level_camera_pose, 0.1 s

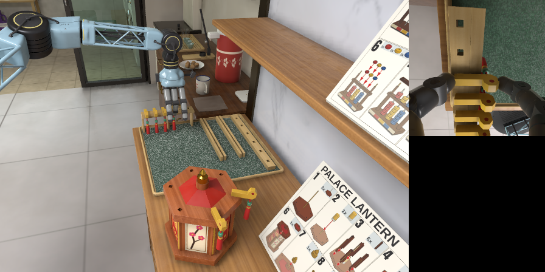R -116 624 1124, 1 100 -6, 29 -6 -96, 57, tips 0 -42 176, 30 102 173, 0 38 177, -30 101 174. Base. Camera 1533, 2 57 82, 100 -3 0
R471656531501600494529494404057t500500500i500500500m500500500r500500500 B500500500

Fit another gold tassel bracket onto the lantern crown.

R471649530501600494529494404042t500531491i500496502m500457484r500496502
